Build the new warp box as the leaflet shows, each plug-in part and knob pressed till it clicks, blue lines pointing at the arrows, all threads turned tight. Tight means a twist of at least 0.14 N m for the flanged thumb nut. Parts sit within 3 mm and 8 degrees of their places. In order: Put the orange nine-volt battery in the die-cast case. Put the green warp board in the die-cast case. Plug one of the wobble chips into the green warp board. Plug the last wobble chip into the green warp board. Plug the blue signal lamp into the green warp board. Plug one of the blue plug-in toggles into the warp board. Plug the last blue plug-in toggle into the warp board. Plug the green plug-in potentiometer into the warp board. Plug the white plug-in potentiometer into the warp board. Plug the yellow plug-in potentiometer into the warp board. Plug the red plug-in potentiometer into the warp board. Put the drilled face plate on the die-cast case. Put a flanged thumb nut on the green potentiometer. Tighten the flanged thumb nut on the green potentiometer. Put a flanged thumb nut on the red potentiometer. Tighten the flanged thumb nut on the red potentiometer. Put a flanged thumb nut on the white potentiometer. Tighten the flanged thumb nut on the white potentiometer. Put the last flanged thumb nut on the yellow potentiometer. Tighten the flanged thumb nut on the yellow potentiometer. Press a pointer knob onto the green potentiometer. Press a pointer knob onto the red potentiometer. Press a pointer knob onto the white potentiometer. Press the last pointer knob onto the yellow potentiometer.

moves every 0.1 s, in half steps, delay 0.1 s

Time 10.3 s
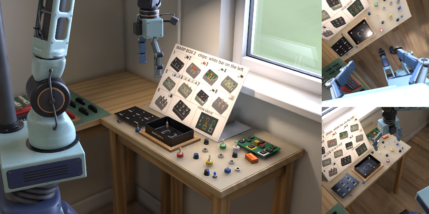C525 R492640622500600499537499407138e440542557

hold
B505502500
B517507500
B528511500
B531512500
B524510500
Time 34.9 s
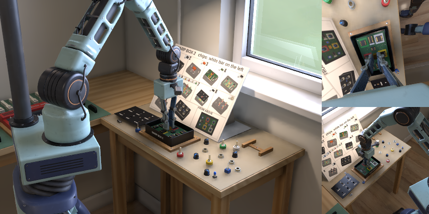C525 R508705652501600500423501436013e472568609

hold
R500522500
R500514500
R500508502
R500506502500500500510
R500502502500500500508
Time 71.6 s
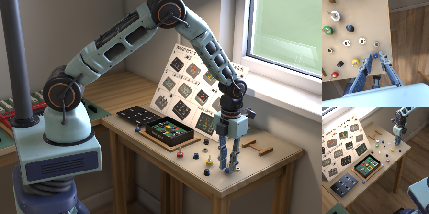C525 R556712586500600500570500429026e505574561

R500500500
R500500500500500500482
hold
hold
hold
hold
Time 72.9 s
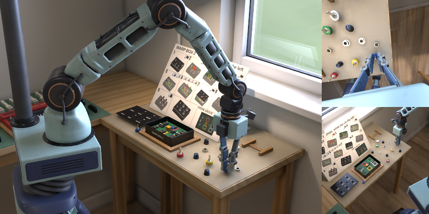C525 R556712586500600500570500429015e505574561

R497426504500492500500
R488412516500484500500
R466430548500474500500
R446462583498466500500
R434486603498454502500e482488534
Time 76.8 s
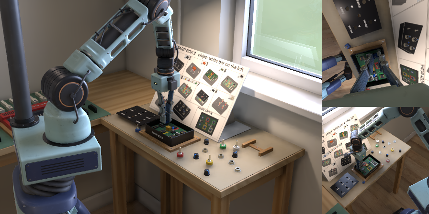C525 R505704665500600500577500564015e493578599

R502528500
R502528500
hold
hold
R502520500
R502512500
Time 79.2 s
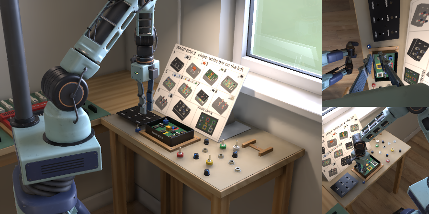C525 R484693661501600500561499579025e484566594

R479540496500478502500
R498524498
R500508500
R500500500500500500500
hold
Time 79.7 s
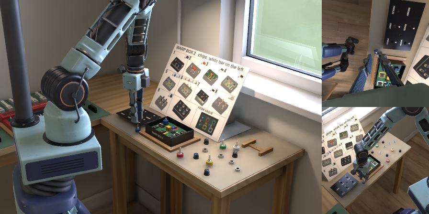C525 R477700660500600500545500589025e485569598

hold
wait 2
R502512504
R505526505
R504536503
R502540502500502500500
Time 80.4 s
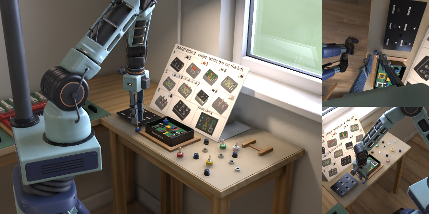C525 R478703661500600500545500589025e486570599

R500536502
R502530500
R500516500
hold
R500500500
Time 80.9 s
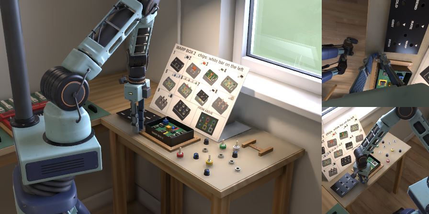C525 R478711661500600500546500589025e487575604

R500500500500500500483
hold
hold
hold
hold
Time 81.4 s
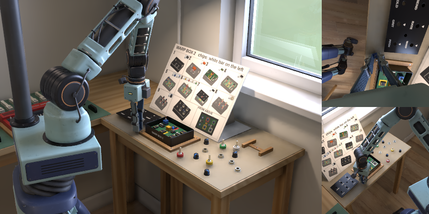C525 R478711661500600500546500589014e487575604

hold
hold
hold
R500480500
R498454500
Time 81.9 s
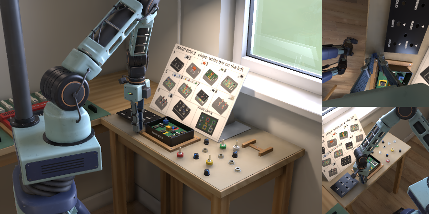C525 R478711661500600500546500589014e487575604

R486432500
R472430501
R470484502
R474544501
R486566502
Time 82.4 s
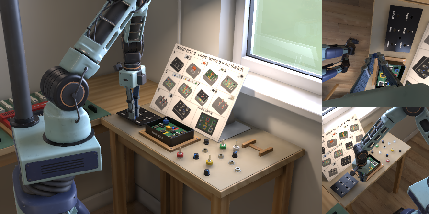C525 R474699661501600500546500589014e483568599

R496554500
R500528500
R500510500
hold
hold
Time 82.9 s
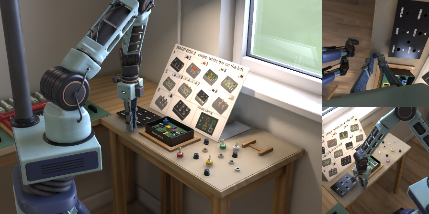C525 R472710661500600500546500589014e484573606

R500500500
R500504500
R500508500
R500510500
hold
R500500500
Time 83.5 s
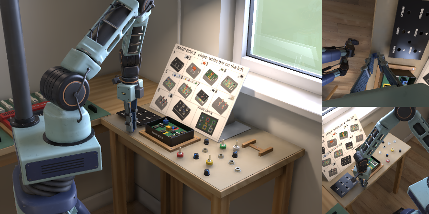C525 R472711661500600500546500589014e484574606

hold
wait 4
R500500500500500500510
hold
hold
hold
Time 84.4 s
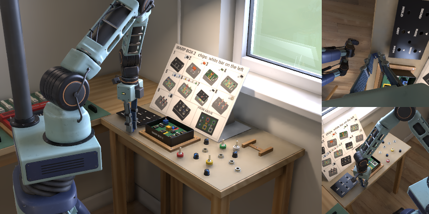C525 R472711661500600500546500589023e484574606

hold
hold
R500482500
R500466500500500500503
R500460500500506500500
R500466498500516500500
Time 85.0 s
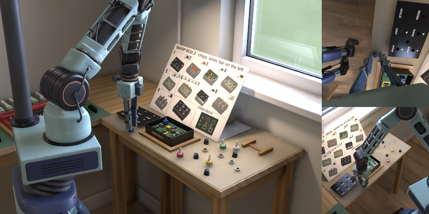C525 R472709661500600500546500589024e483572604

R500476500500540500500
R500486500500566500500
R500492502500584502500
R500492500500592502500
R500492500500598500500
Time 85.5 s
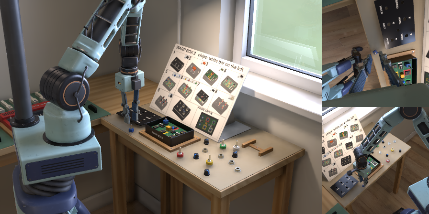C525 R472702661500600500581500558027e477566603

R500494500500598500500
R500496500500594500500
R500496500500590502500
R500496500500566502500
R502498500498542500500
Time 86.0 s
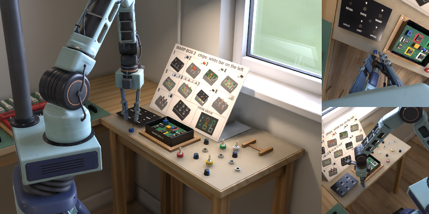C525 R472700661500600500596500472027e468562605

R500498500498520500500
R498500502500506500500
hold
R502500500
hold
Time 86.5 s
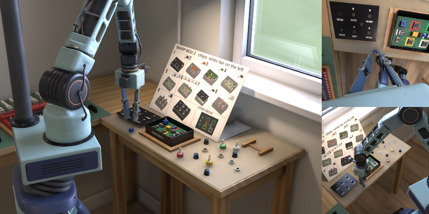C525 R472700662500600500589500454027e466562606

hold
hold
R498512498
R498526498
R500538500
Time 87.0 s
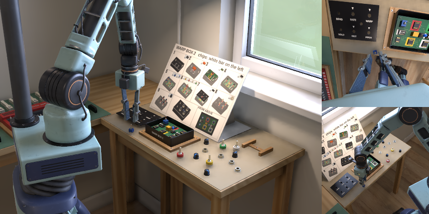C525 R472701661500600500589500454027e466562606

R500544500
R500540500
R500532500
R500516500
hold
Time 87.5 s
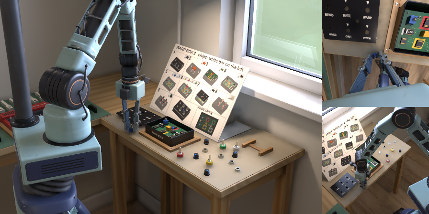C525 R472711661500600500589500454027e468568612

hold
R500500500500500500481
hold
hold
hold
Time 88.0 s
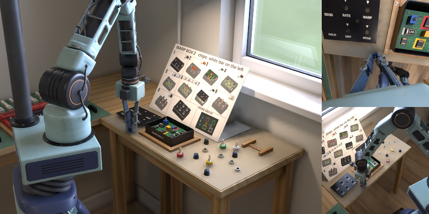C525 R472712661500600500589500454016e468568612

hold
hold
hold
hold
R500482500
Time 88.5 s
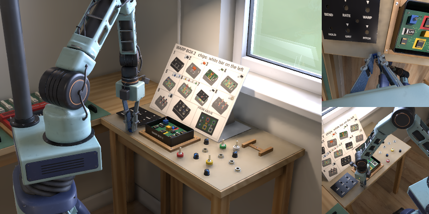C525 R472712661500600500589500454015e468568612

R500464500500496500500
R502446500500480500500
R508438497500458500500
R530442494500432500500
R553454492500412500500
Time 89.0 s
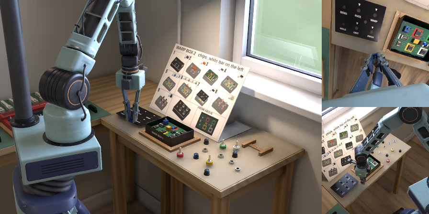C525 R472701661500600500595500469015e468562605

R573476489500404500500
R583494486500402498500e572522461
R573512487500418498500e565530474
R561526491500436500500
R536534496500464500500
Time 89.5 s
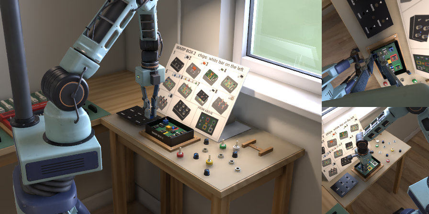C525 R492696658500600500583500555015e484565594

R514532498500488498500
R502520500
hold
R500500498500500500500
hold
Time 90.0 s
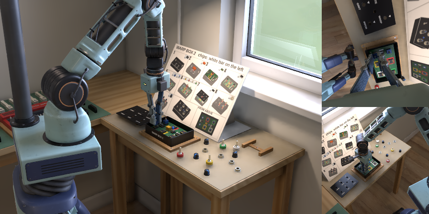C525 R495702657500600500577500564015e488570595

R500500500
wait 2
R500504500
R500508502
R500510502
R500508500
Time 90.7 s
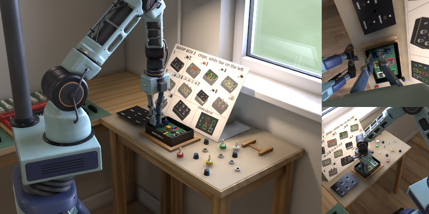C525 R495703657500600500577500564015e489570595

R500506500
R500506500
hold
hold
R502510500
R502516500
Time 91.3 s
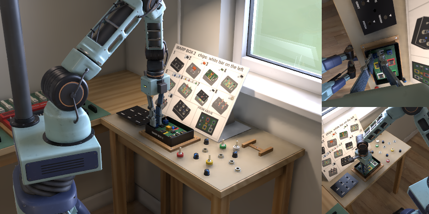C525 R495704657500600500577500564015e489571596

R500524500
R500530500
hold
hold
R502520500
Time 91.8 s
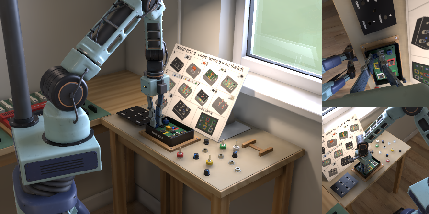C525 R495704657501600500577499564015e489571597

R502512500
R502508500
R502506500500500500510
R502504500500500500508
R500500500
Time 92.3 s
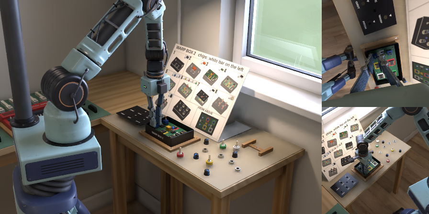C525 R496704657500600500577500564017e489571596

hold
hold
hold
hold
hold
R500482500
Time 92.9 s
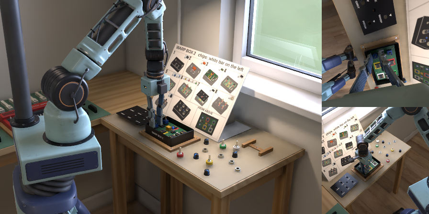C525 R496704657500600500577500564023e489571596

R504460498500500500494
R523442487
R547438474
R576458461
R597486450500502500500
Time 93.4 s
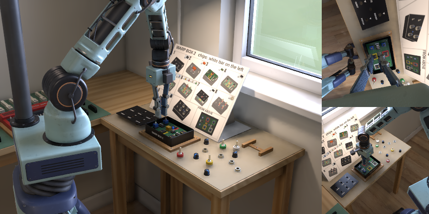C525 R503692654501600500577499564017e488566589

R604502445500504500500
R608502443500506500500
R608500441500506500500
R608500443500508500500
R606500443498508500500
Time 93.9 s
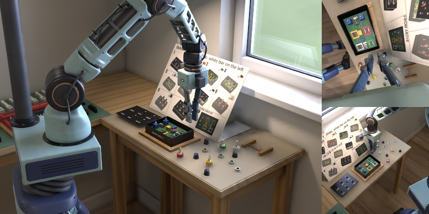C525 R529691640500600501579500561017e497568577

R606502445498506498500
R594514460500504498500
R574526479500504498500
R543538493
R514540500500502498500
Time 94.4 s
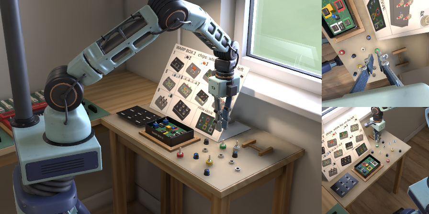C525 R556695627499600500583501556017e506578571

R500524502
hold
R498500500
hold
hold
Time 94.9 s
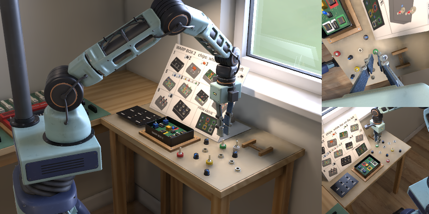C525 R556699627500600500583500556017e508581572

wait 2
R502516500
R504532500
R502540500
R500534500
R500522500
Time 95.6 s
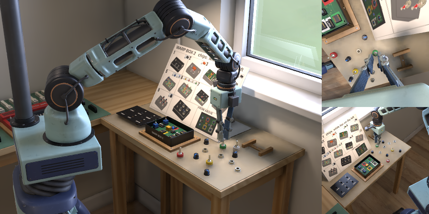C525 R557705627500600500583500555017e510584573

hold
hold
R500498500500500500483
hold
R500500500
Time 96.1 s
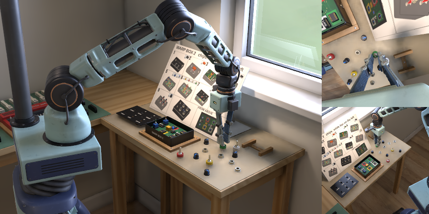C525 R557708627500600500583500556015e511586574

hold
hold
hold
hold
hold
